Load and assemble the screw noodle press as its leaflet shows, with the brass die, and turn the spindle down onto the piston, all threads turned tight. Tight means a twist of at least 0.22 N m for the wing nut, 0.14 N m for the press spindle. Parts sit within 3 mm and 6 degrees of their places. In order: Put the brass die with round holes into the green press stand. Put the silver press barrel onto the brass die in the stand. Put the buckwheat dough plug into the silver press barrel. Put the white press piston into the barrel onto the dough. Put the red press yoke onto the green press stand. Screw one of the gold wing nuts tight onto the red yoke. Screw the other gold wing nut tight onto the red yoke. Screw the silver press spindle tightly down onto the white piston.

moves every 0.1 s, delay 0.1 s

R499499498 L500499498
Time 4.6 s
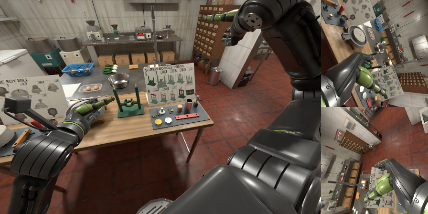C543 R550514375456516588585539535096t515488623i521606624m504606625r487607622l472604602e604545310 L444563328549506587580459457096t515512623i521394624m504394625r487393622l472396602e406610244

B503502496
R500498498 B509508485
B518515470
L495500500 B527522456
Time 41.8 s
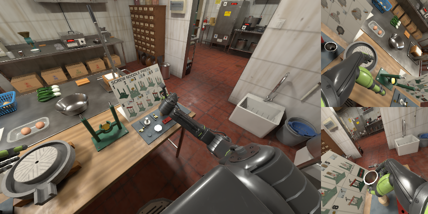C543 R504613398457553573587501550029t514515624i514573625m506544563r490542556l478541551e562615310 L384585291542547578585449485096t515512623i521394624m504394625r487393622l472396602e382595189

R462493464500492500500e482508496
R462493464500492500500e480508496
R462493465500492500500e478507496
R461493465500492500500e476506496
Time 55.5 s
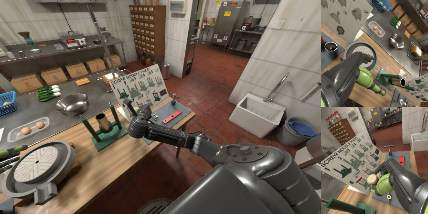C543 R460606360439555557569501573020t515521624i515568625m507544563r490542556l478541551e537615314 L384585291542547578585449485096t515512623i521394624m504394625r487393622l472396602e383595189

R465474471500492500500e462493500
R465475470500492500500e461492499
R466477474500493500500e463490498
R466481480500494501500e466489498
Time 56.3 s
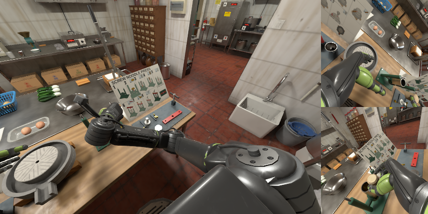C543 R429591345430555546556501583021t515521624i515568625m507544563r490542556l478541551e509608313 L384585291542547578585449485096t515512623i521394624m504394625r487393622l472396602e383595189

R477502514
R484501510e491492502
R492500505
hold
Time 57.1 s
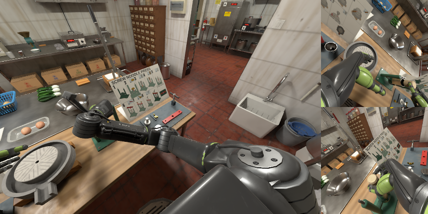C543 R419593350430555546555501583021t515521624i515568625m507544563r490542556l478541551e505604313 L384585291542547578585449485096t515512623i521394624m504394625r487393622l472396602e383595189

R501504501499500500500
R501509501
R501514501499500500500
R501517500
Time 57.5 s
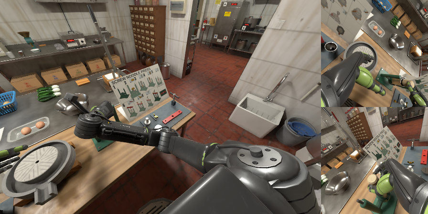C543 R419597351430556545555502583021t515521624i515568625m507544563r490542556l478541551e506606312 L384585291542547578585449485096t515512623i521394624m504394625r487393622l472396602e383595189

R502519500
R502518499
R502513499
R501507500
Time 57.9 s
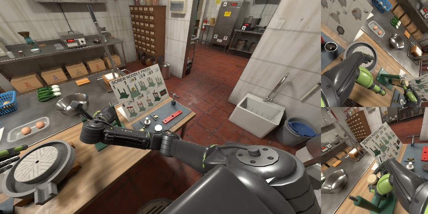C543 R419605351430556545555502583021t515521624i515568625m507544563r490542556l478541551e508609310 L384585291542547578585449485096t515512623i521394624m504394625r487393622l472396602e383595189

R501502500
hold
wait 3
Rt501507499i501493499
Rt500499500i500499500
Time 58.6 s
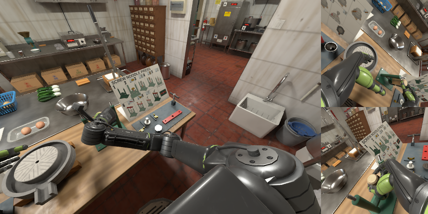C543 R419605351430556545555502583021t515521624i515568625m507544563r490542556l478541551e508610309 L384585291542547578585449485096t515512623i521394624m504394625r487393622l472396602e383595189

Rt500498500i500502500
R502499499t500496500i500504500
R505497496t500494500i499511500m500499503r500499502l500499501e502499503
R510493491t500494500i499512500m500500506l500499504
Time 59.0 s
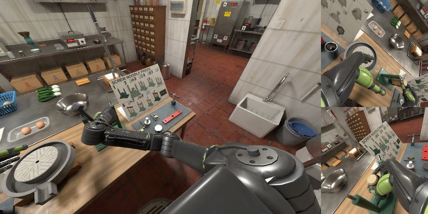C543 R419605350430556545555502583026t515517624i516570625m507544563r490542556l478541551e509610310 L384585291542547578585449485096t515512623i521394624m504394625r487393622l472396602e383595189

R519487484t500498500i499507500m500498507r500499506l500499503
R528485480500500501500i500502500m500500506r500499504l501499506
R537490484500501501500m500500505
R543497492500503500500r500500502e526509503
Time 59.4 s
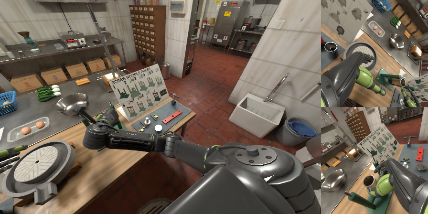C543 R426601344430555545555502583033t515513624i515580625m507543570r490540561l478540555e512612310 L384585291542547578585449484096t515512623i521394624m504394625r487393622l472396602e383595189

R546507503500507499500m500500503r500500502l500500502e532509504
R547516512500509499500r500500502e535510501
R547521517500510499500r500500502e536515493
R547522518500510499500r500500502e533521479
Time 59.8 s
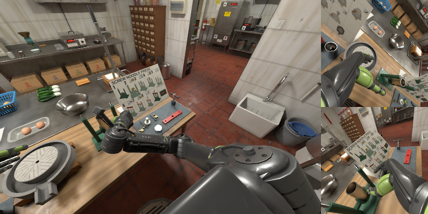C543 R448605346435556552563502577033t515514624i515579625m507543574r490540564l478540559e529618310 L384585291542547578585449485096t515512623i521394624m504394625r487393622l472396602e383596189

R546522518499511500500r500500502e531520476
R546522519500511500500
R544522519500510499500
R541523519500509499500
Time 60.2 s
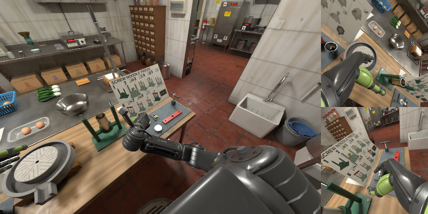C543 R468615355444557561574501567033t515514624i515579625m507543574r490540566l478540559e544624302 L384585291542547578585449484096t515512623i521394624m504394625r487393622l472396602e383595189

R533524519500508499500e527500496
R525523518500505499500e521498498
R515517513500503500500e514498499
R509511508
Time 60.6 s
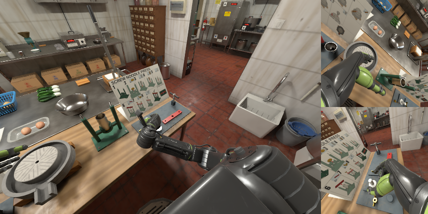C543 R480626363451558565580500560033t515514624i515579625m507543574r490540566l478540559e553624301 L384585291542547578585449485096t515512623i521394624m504394625r487393622l472396602e382595189

R505504503
hold
hold
hold
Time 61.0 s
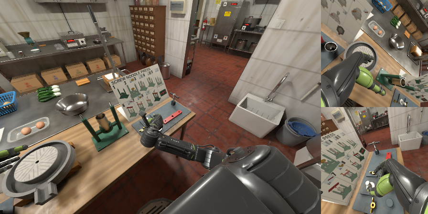C543 R482628364452558566581501559033t515514624i515579625m507543574r490540566l478540559e555624300 L384585291542547578585449485096t515512623i521394624m504394625r487393622l472396602e382596189

R498504503
R496509506500501500500
R494513509
R492515511
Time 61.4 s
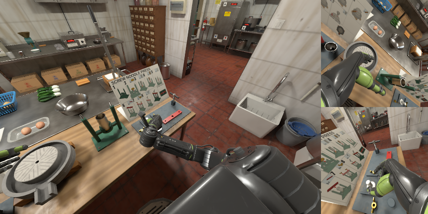C543 R480631366452558566581501558033t515514624i515579625m507543574r490540566l478540559e553624300 L384585291542547578585449485096t515512623i521394624m504394625r487393622l472396602e382596189

R492516512499500500500
R493515511
R495512508
R497508505
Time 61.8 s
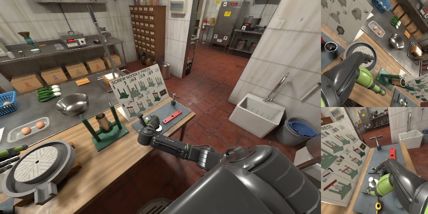C543 R477638371452558566581501558033t515514624i515579625m507543574r490540566l478540559e549624300 L384585291542547578585449485096t515512623i521394624m504394625r487393622l472396602e383596189

R499503502
hold
hold
Rt500505500i500495500
hold
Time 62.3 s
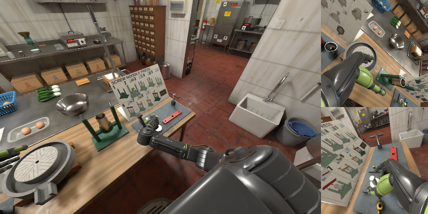C543 R476639372452558566581501558031t515515624i515578625m507543574r490540566l478540559e548624301 L384585291542547578585449485096t515512623i521394624m504394625r487393622l472396602e383596189

Rt500505500i500495500
Rt500504500i500495500
Rt500504500i500495500
Ri500495500
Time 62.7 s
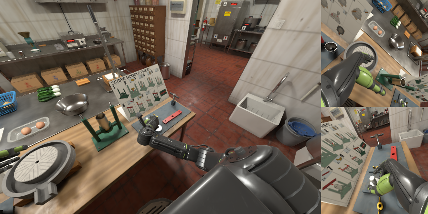C543 R476639372452558566581501558022t515520624i515572625m507543574r490540566l478540559e549624301 L384585291542547578585449485096t515512623i521394624m504394625r487393622l472396602e383595189

Rt500504500i500495500
Rt500504500i500495500
Rt500504500i500495500
Rt500504500i500495500
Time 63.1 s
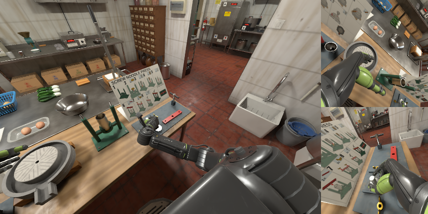C543 R476639372452558566581501558015t515525624i515566625m507543574r490540566l478540559e549624301 L384585291542547578585449485096t515512623i521394624m504394625r487393622l472396602e383595189

Rt500504500i500495500
Rt500504500i500495500
Rt500504500i501495500
Rt500504500i501494500
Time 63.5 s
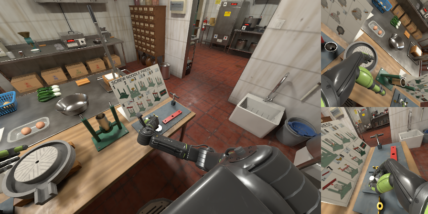C543 R476639372452558566581501558008t515529624i515561626m507543574r490540566l478540559e549624301 L384585291542547578585449485096t515512623i521394624m504394625r487393622l472396602e383596189

R501499500t500504500i501494500
Rt500503499i500496498
Rt501510497i502490496m500500497r500501498l501500498
Rt502517494i503485493r500500497
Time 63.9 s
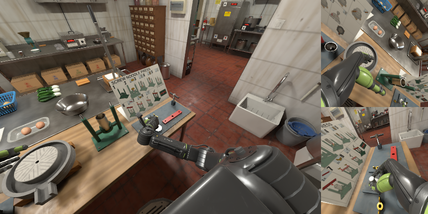C543 R476639372452558566581501558006t515530624i516558625m507543574r490540566l479540559e548624301 L384585291542547578585449485096t515512623i521394624m504394625r487393622l472396602e383596189

R501497500t502518494i503484494m500500497l501500497
R501492499i502484494m500500497r500500497
R498483497m500500497r500500497l500500498e498497506
R492473493500498500500m500500497l500500498e494496508
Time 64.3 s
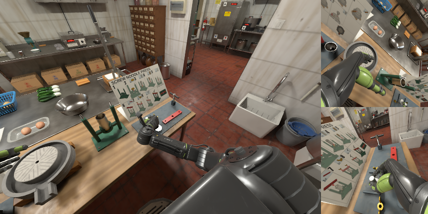C543 R475636372452558566581501558005t515531624i516558625m507544570r490540562l479540556e548624302 L384585291542547578585449485096t515512623i521394624m504394625r487393622l472396602e382596189

R484467488500495500500m500500497r500500497l500500498e488497508
R475465481500493500500e481498507
R470464477501492500500i503483493m500500497r500501497l500501498e476497506
R468463476501492500500e472495506
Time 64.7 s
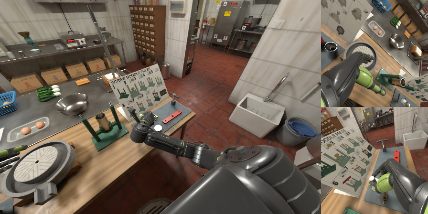C543 R465621364447558561576501566005t515531624i516558625m507544567r490540559l479540554e541622305 L384585291542547578585449485096t515512623i521394624m504394625r487393622l472396602e382595189

R468463477500492500500t501516495m500500497r500501498l500501498e470494506
R468464476500491500500e468492506
R468464476500491501500e467491506
R468464476500491501500m500501498r500501499l500501499e466489505
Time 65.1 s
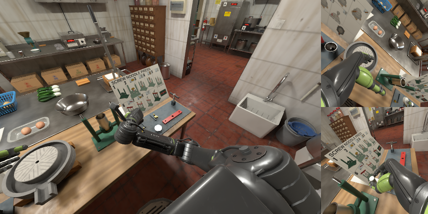C543 R450606354439558554567501575005t515531624i516558625m507544564r490541557l478541552e527619307 L384585291542547578585449485096t515512623i521394624m504394625r487393622l472396602e383595189

R468465477500491500500e465486504
R468467479500492500500e465485502
R468474486500493500500t502516495i503484494r499501499e468485501
R468484496500495500500e473486501
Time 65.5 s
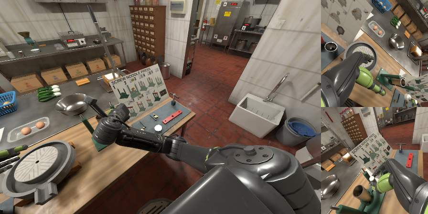C543 R436593345433558546557501582005t515531624i516558625m507545563r490542556l478542551e512613308 L384585291542547578585449485096t515512623i521394624m504394625r487393622l472396602e383596189

R469493506e479484505
R470500512e485480512
R475502513e490480514
R484502510e493485510
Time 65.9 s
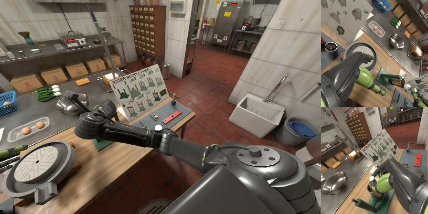C543 R422592349433559545556500583005t515531624i516558625m507545563r490542556l478542551e505605312 L384585291542547578585449485096t515512623i521394624m504394625r487393622l472396602e383596189

R492501505e496492506
hold
R501498500500499500500
hold
